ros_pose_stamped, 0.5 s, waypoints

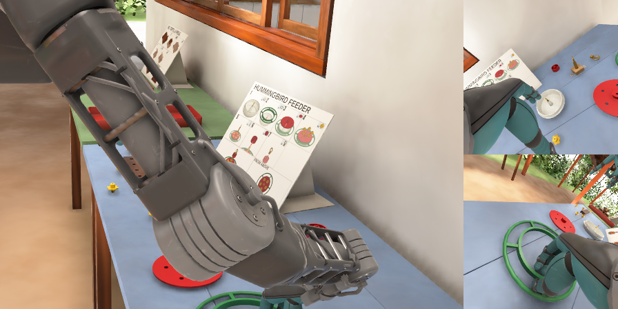R 423 -129 20, 1 0 -100, -42 91 -1, 16, tips 15 31 125, 24 62 125, 6 62 126, -10 40 66. L 278 366 229, 0 0 -100, -100 0 0, 96, tips 15 12 123, 23 -106 124, 6 -106 125, -10 -41 66. Base. Camera 37 -901 640, 32 89 -32, 95 -32 6
right_pose: {position: {x: 0.4229, y: -0.1290, z: 0.0196}, orientation: {x: -0.214, y: 0.977, z: -0.002, w: 0.003}}
right_gripper: {position: 0.0165}
right_thumb: {thumb_x: 0.0150, thumb_y: 0.0308, thumb_z: 0.1246}
right_index: {index_x: 0.0236, index_y: 0.0624, index_z: 0.1254}
right_middle: {middle_x: 0.0061, middle_y: 0.0622, middle_z: 0.1256}
right_ring: {ring_x: -0.0099, ring_y: 0.0403, ring_z: 0.0657}
left_pose: {position: {x: 0.2778, y: 0.3662, z: 0.2293}, orientation: {x: -0.707, y: 0.707, z: 0.000, w: 0.000}}
left_gripper: {position: 0.0960}
left_thumb: {thumb_x: 0.0151, thumb_y: 0.0123, thumb_z: 0.1230}
left_index: {index_x: 0.0232, index_y: -0.1055, index_z: 0.1243}
left_middle: {middle_x: 0.0059, middle_y: -0.1062, middle_z: 0.1253}
left_ring: {ring_x: -0.0096, ring_y: -0.0405, ring_z: 0.0664}
base: {forward: 0.0000, left: 0.0000, turn_left: 0.000}

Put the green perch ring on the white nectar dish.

right_pose: {position: {x: 0.4229, y: -0.1291, z: 0.0156}, orientation: {x: -0.214, y: 0.977, z: -0.003, w: 0.003}}
right_gripper: {position: 0.0052}
right_thumb: {thumb_x: 0.0150, thumb_y: 0.0368, thumb_z: 0.1246}
right_index: {index_x: 0.0236, index_y: 0.0574, index_z: 0.1254}
right_middle: {middle_x: 0.0061, middle_y: 0.0562, middle_z: 0.1256}
right_ring: {ring_x: -0.0099, ring_y: 0.0401, ring_z: 0.0660}
left_pose: {position: {x: 0.2778, y: 0.3663, z: 0.2293}, orientation: {x: -0.707, y: 0.707, z: 0.000, w: 0.000}}
left_thumb: {thumb_x: 0.0150, thumb_y: 0.0120, thumb_z: 0.1231}
left_index: {index_x: 0.0226, index_y: -0.1057, index_z: 0.1242}
left_middle: {middle_x: 0.0055, middle_y: -0.1062, middle_z: 0.1253}
left_ring: {ring_x: -0.0097, ring_y: -0.0400, ring_z: 0.0664}
